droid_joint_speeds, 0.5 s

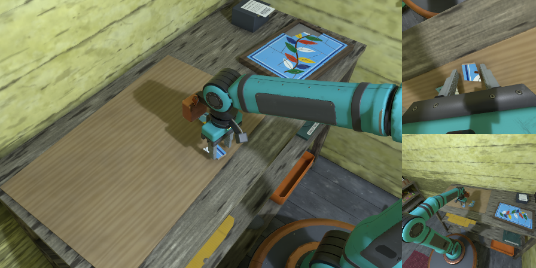R joints -10 -15 127 0 68 10, 474 72 40, 0 0 -100, 0 100 0, 51. Camera 51 563 856, 47 -46 -76, -70 -72 0

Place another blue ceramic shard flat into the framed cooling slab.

[0.00, 0.01, 0.03, 0.00, -0.04, 0.00, 0.54]
